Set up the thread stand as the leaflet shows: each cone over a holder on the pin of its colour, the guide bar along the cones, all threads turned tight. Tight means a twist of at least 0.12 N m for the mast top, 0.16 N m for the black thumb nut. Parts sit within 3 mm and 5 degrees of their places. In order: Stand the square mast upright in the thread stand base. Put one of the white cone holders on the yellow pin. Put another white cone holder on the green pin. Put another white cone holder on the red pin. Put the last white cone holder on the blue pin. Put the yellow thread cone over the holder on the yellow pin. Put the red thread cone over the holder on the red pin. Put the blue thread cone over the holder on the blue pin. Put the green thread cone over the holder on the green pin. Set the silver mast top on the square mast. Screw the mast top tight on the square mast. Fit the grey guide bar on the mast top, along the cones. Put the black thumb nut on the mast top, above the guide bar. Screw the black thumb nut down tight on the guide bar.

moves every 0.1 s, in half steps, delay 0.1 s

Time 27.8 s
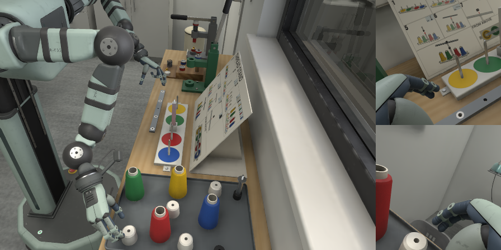C539 R468655335553584488511479403050t513508604i520571605m506571605r492534555e459566397 L469649502503586450401508507080t513511603i520411604m505411605r492466556e404575577

R518536494t500507500i500494500m500495500
R512522496t500510500i500491500m500492500
R504510498t500511500i500489500m500490500
Rt500500501i500498500m500497500
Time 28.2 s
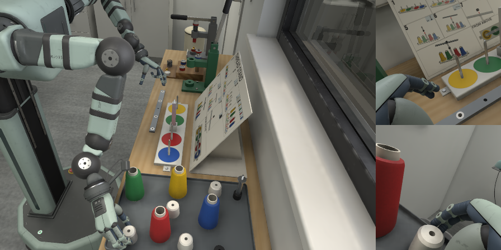C539 R472662334553584488511479403037t513515604i520564605m506565605r492534555e460571395 L469649502503586450401508507080t513511603i520411604m505411605r492466556e404575577

Rt500504500i500498500m500499500
Rt501511498i499496499m499498499r500500498
Rt501517496i499493499m499494498
Ri499492498r500500498
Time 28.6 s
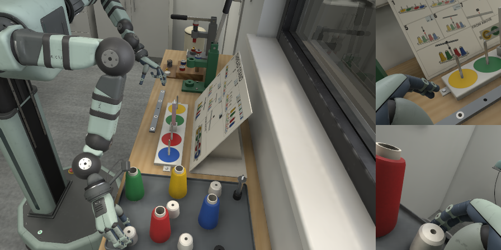C539 R472662334553584488511479403032t513518604i520563605m505562605r492534554e460572395 L469649502503586450401508507080t513511603i520411604m505411605r492466556e404575577

Rt501516496i499489498m500492498r500500498
Rm500492498r500500498
Rr500500498
Rr500500498
R500498498
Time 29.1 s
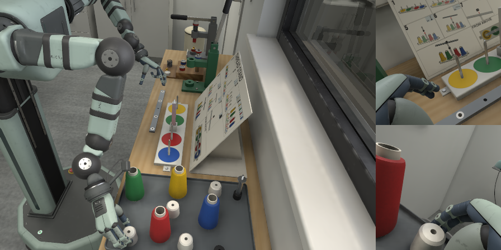C539 R472662334553584488511479403030t513519604i520562605m505561605r492534551e460572395 L469649502503586450401508507080t513511603i520411604m505411605r492466556e404575577

R500486500498498500500r500500498
R500470502
R506446514500494500500e496448522
R515426532500490500500r500501498
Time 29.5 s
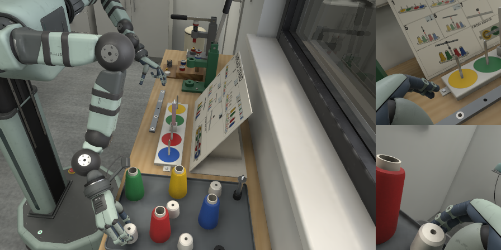C539 R473658335553584488513479403030t513519604i520562605m505561605r492534549e460569396 L469649502503586450401507507080t513511603i520411604m505411605r492466556e404575577

R527414555500488500500
R534414573500486500500e469392535
R540422585500482500500e460392513
R544430591500480500500e456404513
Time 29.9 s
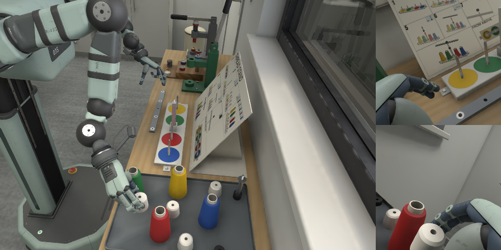C539 R479640348554584493522478405030t513519604i520562605m505561605r492535548e456549404 L469649502503586450401508507080t513511603i520411604m505411605r492466556e404576577

R544440595502476500500e456418511
R542446601502472498500e458430501
R540450605500470498500e460442501
R540454607500468500500
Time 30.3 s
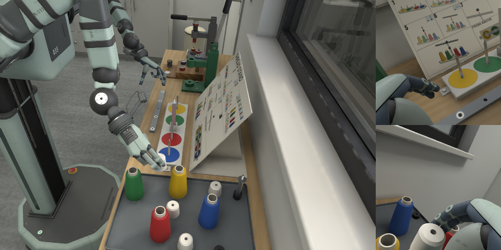C539 R489627370554584504539479410030t513519604i520562605m505561605r492535548e446531406 L469649502503586450401507507080t513511603i520411604m505411605r492466556e404575577

R536462611500466500500e468462503
R532470613502464498500e476472495
R528474615502462498500e478480506
R523480619500462500500
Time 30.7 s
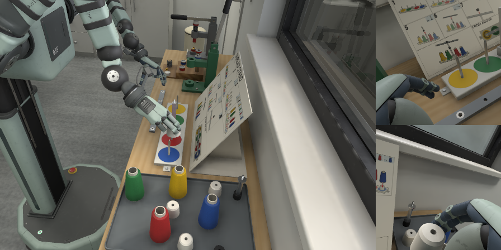C539 R497620395552584517560479423030t513519604i520562605m505561605r492535548e439522408 L469649502503586450401508507080t513511603i520411604m505411605r492466556e404575577

R517488620500462500500e492494512
R513494622502462500500e506504496
R509500620502466500500e510512504
R505506620502468500500e520522506
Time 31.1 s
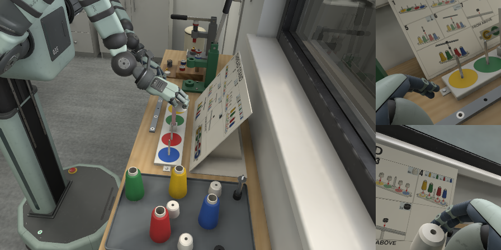C539 R501618422544584531579479443030t513519604i520562605m505561605r492535548e437521410 L469649502503586450401508507080t513511603i520411604m505411605r492466556e404575577

R497516620502470500500e528532509
R493522618502472498500e534542509
R489530618500474498500e540556515
R485536616500478500500e546568515
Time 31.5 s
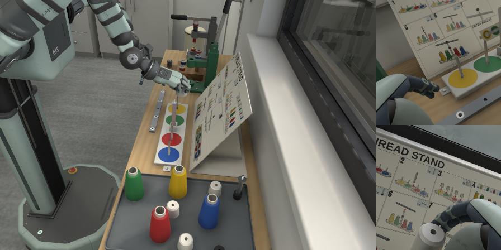C539 R501622449537584540590479461030t513519604i520562605m505561605r492535548e442527412 L469649502503586450401508507080t513511603i520411604m505411605r492466556e404576577

R482544612502482500500e552588513
R482552602502484500500e550602511
R484558582502488500500e540602511
R487558558502490498500t501516496m500494499r500501499e528590509
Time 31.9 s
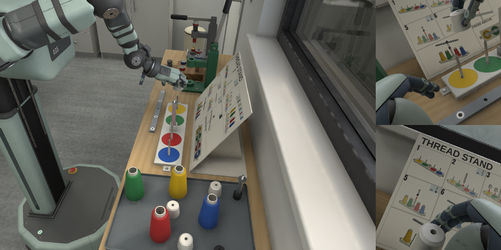C539 R497633472531584544594479474030t513519604i520562605m505561605r492535548e452544415 L469649502503586450401508507080t513511603i520411604m505411605r492466556e405575577

R491546532500494498500e518570500
R496530512500496500500e512546490
R498514500e506522488
hold
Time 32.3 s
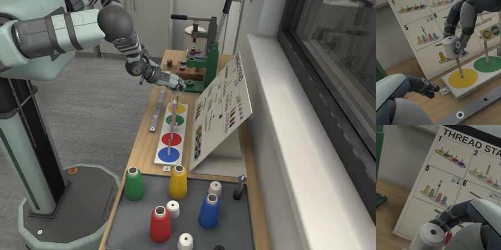C539 R496642479529584545595479478030t512519604i520562605m505561605r492536547e456560416 L469649502503586450401508507080t513511603i520411604m505411605r492466556e404575577

hold
hold
R502500494500500504500
R506502488498500508500
